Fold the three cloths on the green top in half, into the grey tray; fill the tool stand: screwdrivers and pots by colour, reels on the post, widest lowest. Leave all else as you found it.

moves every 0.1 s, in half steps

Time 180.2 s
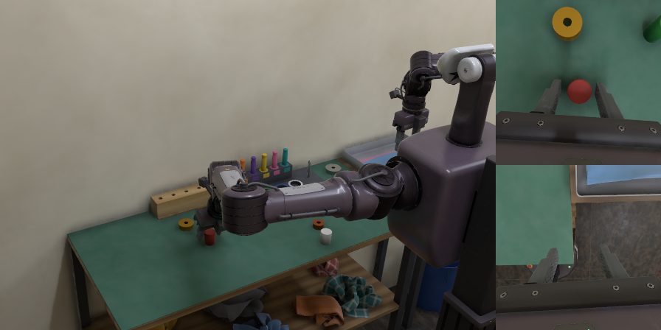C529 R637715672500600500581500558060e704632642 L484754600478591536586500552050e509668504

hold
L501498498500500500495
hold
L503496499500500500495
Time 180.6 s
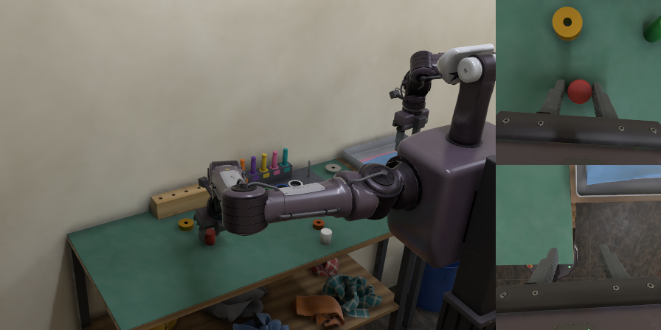C529 R637715672500600500581499558060e704632642 L484754600479591536586500552035e509668504

hold
L503498499499500502495
hold
L503498499500500500495
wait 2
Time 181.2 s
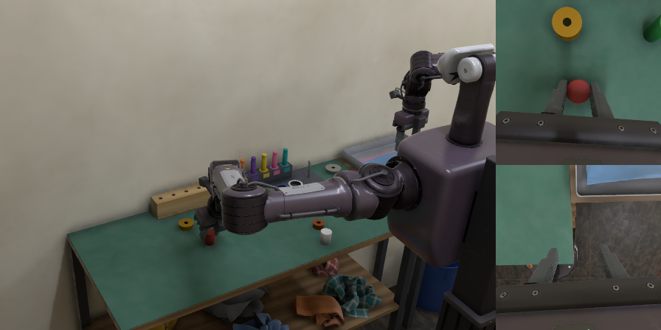C529 R637715672500600500581499558060e704632642 L484754600478591536586500552032e509668504

hold
L501486498
L501472498
L503456499502500501500
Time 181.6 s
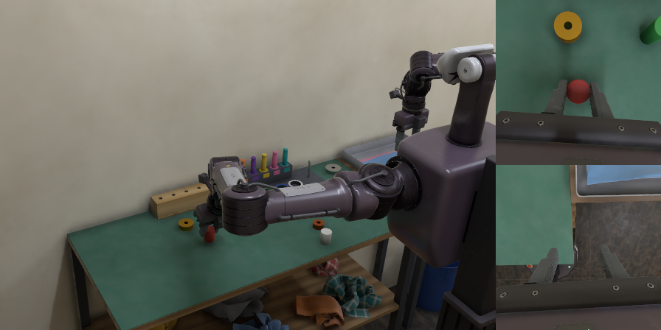C529 R637715672500600500581499558060e704632642 L484750600478591536586500552032e509668504

L504448500
L506446506
L510450515
L525466541
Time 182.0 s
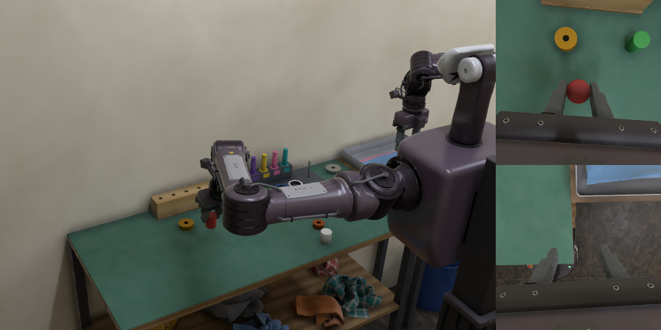C529 R637715672500600500581499558060e704632642 L484740601478590536586500552032e509667503

L542482566500500500500
L547494576
L547498578
L546498575
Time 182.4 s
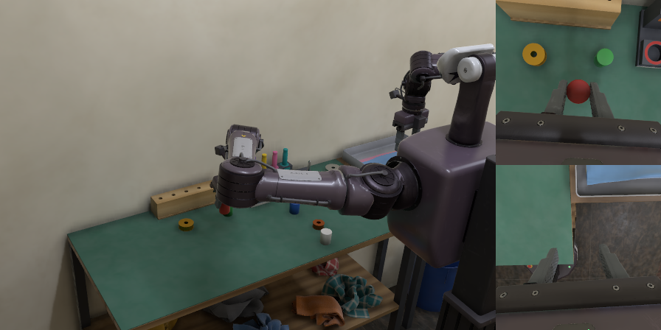C529 R637715672500600500581499558060e704632642 L495738620478591536586500552032e506661519

L548496574
L548496574e505482591
L546496575e510482590
L546496575e516486588
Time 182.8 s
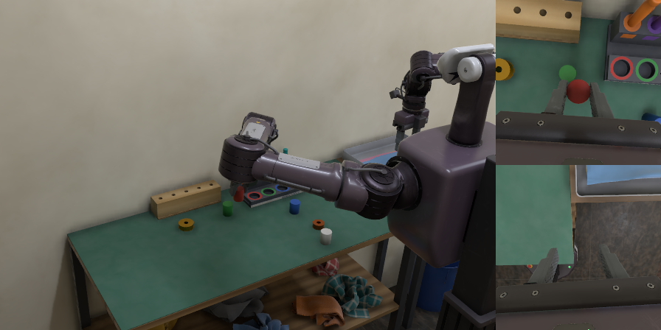C529 R637715672500600501581499558060e704632642 L505738637478591536586500552032e506657538

L547498576e521490587
L546498575
L543500571
L535510553
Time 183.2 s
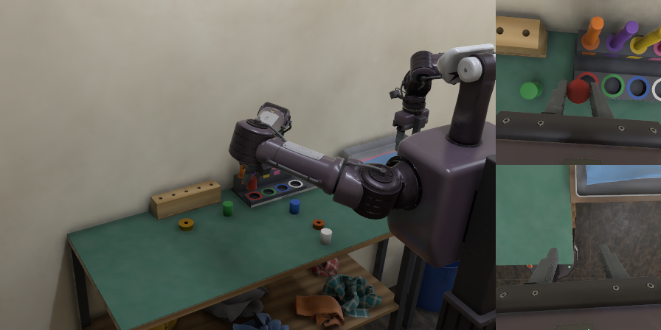C529 R637715672500600500581500558060e704632642 L515739654478591536586500552032e512656557

L522520530
L509526512
L502528501
L499522497
